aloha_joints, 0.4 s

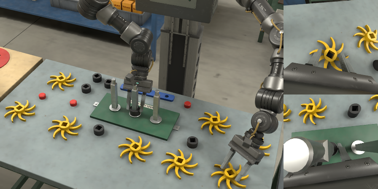R joints 92 -1 -121 96 -59 -31 1, 559 -16 897, 50 5 -86, 10 -100 0, 44. L joints 82 41 -122 54 -16 19 -89, 732 410 879, 52 -33 -79, -53 -85 0, 56. Torso joints 791. Base. Camera 1608 386 1932, -72 -25 -65, -34 94 1
[1.436, 0.708, -2.129, 0.951, -0.275, 0.334, -1.556, 0.51, 1.606, -0.017, -2.109, 1.674, -1.035, -0.546, 0.010, 0.40, 0.791, 0.000, 0.000, 0.000]

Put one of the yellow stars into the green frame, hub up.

[1.437, 0.708, -2.129, 0.949, -0.276, 0.336, -1.557, 0.28, 1.604, -0.012, -2.108, 1.673, -1.028, -0.539, 0.003, 0.52, 0.791, 0.000, 0.000, 0.000]
